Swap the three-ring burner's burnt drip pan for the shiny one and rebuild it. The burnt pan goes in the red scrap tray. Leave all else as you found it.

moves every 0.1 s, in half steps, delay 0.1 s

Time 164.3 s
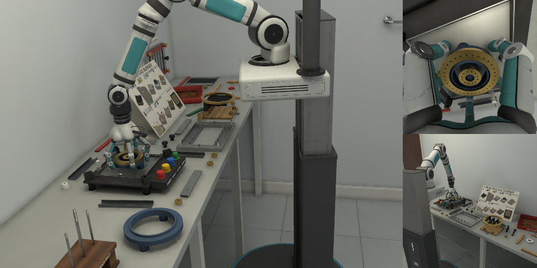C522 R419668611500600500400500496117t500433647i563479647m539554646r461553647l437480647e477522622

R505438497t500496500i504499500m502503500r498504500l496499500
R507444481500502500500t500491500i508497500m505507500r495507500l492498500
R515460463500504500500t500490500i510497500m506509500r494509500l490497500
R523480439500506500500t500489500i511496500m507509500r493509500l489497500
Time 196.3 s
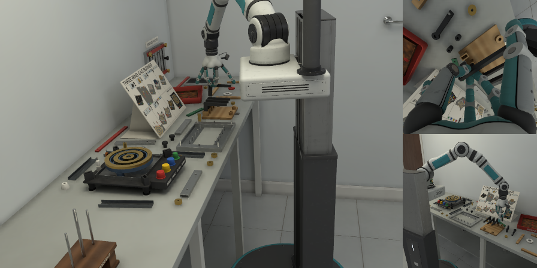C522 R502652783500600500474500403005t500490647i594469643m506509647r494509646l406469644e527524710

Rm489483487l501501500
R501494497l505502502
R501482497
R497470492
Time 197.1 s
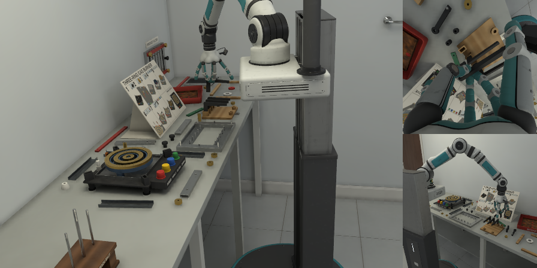C522 R499644778500600500471500404005t500490647i593469644m506509647r494509646l410471644e526517705

R452496396499516498500r509487490l501500501
R449498391499516498500
R449498388499516498500
R451498387499516498500
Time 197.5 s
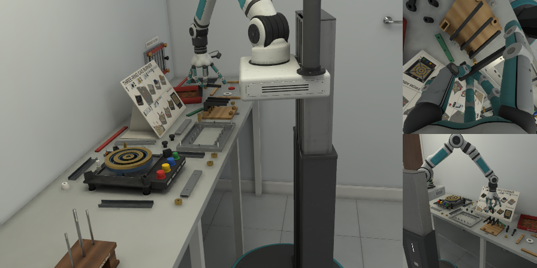C522 R487644752502600500459500409005t500490647i593469644m506509647r494509646l410471645e520506692

R451498387499516498500
R448498386497516499500m489482486
R448498386497516499500
R449498388497516499500
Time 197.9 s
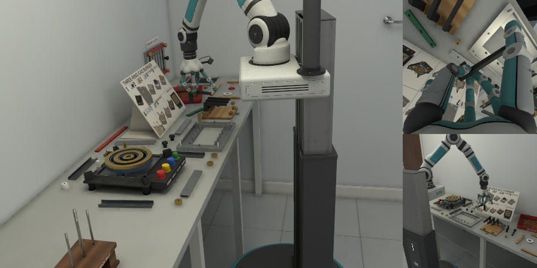C522 R477644731503600499450500414005t500490647i593469644m506508647r494509646l411471645e515502684

R451498387497516499500
R449498388500516500500
R450498390499516498500
R450498390497516499500
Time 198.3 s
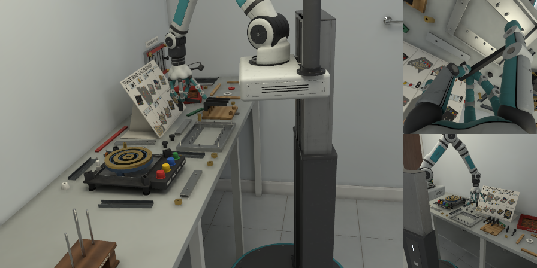C522 R465644707504600499440501420005t500490647i593469644m506508647r494509646l411471645e509498673

R446498390497516499500
R443498392497516499500
R436498396496516500500
R430498402496516500500
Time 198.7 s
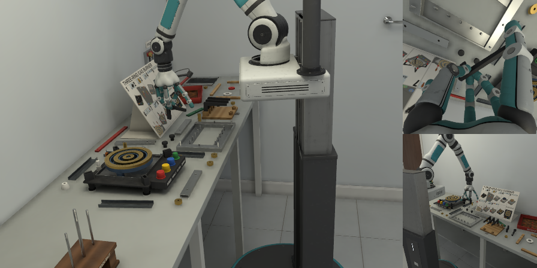C522 R453644683505600497430501428005t500490647i593469644m506508647r494509646l411471645e503498661

R423498406497516499500
R416498413498516501500
R410498419497516499500
R406498424497516499500
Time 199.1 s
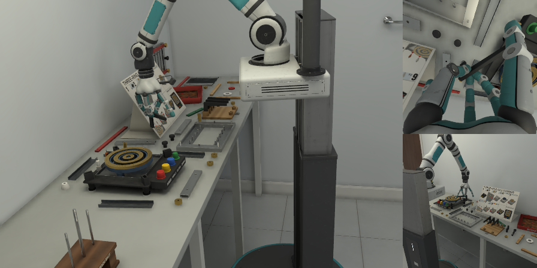C522 R433645661505600495421501438005t500490647i593469644m506508647r494509646l411471645e493503650

R404498428497516499500t499518488m488481485r509488491
R403498431497514502500
R410498438497514502500
R421500448498512501500
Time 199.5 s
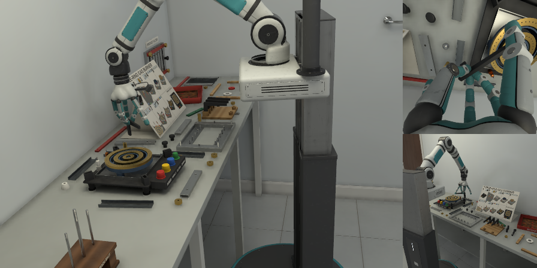C522 R412645646505600493415501448005t500490647i593469644m506508647r494509646l411471645e483512643

R442512463498508501500
R464526475498506501500
R486532490
R497530499
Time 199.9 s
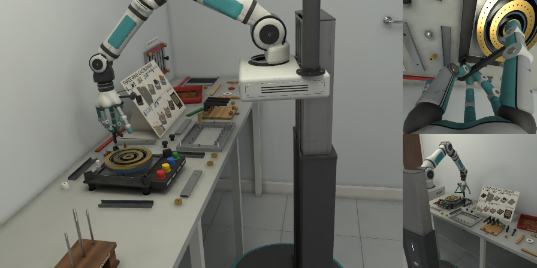C522 R402650639505600493412501452005t500490647i593469644m506508647r494509646l411471645e477520640

R501516502
hold
hold
hold
hold
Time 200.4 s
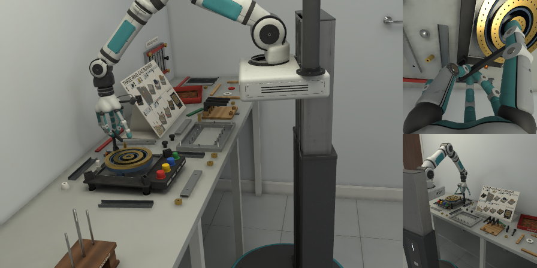C522 R402652639504600493412500452005t500490647i593469644m506508647r494509646l411471645e476522640

hold
R503498505t499518488r508488491
R504498507t499518488
Rt499518488
Rt499518488m488480484
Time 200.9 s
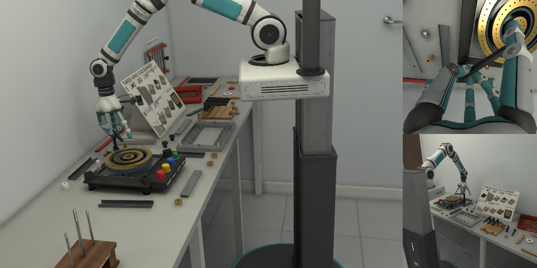C522 R402652640504600493412500452005t500490647i593469644m506508647r494509646l411471645e476522641

Rt499518488
Rt499518488
R503498501t499518488
R506502501t499518488
R506506501t499518488r508488492
R504508502t499518488
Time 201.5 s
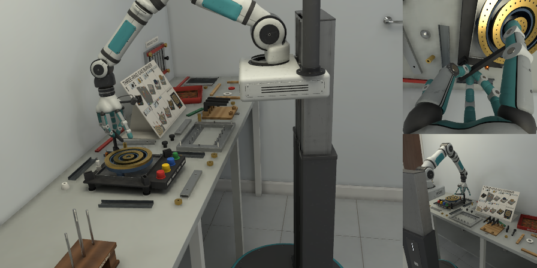C522 R403654640504600493412500452005t500490647i593469644m506508647r494509646l411471645e476522641

R501508502t498518488
R501508502t498518488
R503508501t498518488
R504508502t498518488r508489492
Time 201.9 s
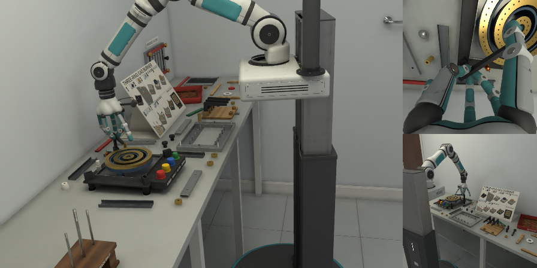C522 R403656640504600493412500452005t500490647i593469644m506508647r494509646l411471645e475523641

R504508502t498518488
R501508502t498518489
R501508502t498518489
R503508501t498518489
